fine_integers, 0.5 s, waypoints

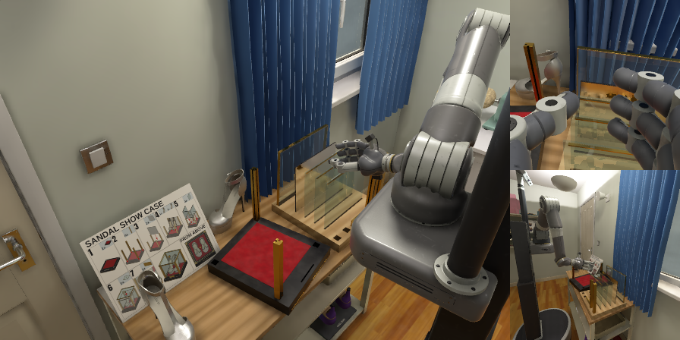R 433 -305 1059, 96 -3 -28, -2 -100 5, 32, tips 0 -29 176, 30 27 178, 0 26 178, -30 26 178. Base. Camera -90 733 1814, 54 -61 -57, -77 -64 -4
43342,-30465,105929,24724,161,18579,3168,0,-2871,17566,3034,2667,17831,0,2627,17817,-3034,2616,17762,0,0,0

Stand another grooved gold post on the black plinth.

32879,-43620,105655,24716,-671,18289,3150,0,-2859,17570,3034,2656,17836,0,2617,17823,-3034,2606,17767,12,0,3
